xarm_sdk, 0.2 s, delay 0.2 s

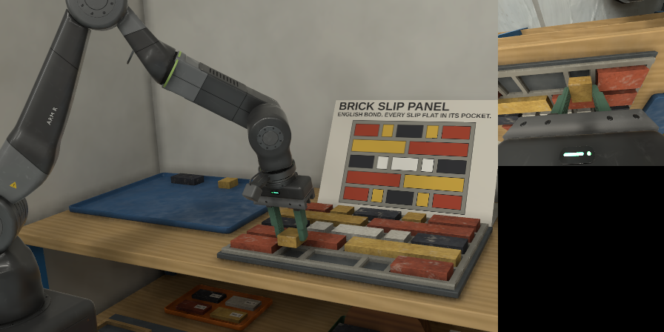R 413 -427 65, 29 -1 -96, 1 100 0, 41. Base. Camera -540 -918 440, 83 51 -22, 51 -86 -6
arm.set_servo_cartesian([412.9, -427.1, 65.2, -179.9, 16.9, 179.2])
arm.set_gripper_position(313)
base.move(0.0, 0.0, 0.0)

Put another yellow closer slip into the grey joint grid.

arm.set_servo_cartesian([413.4, -427.5, 40.1, -180.0, 16.9, 179.7])
arm.set_gripper_position(6)
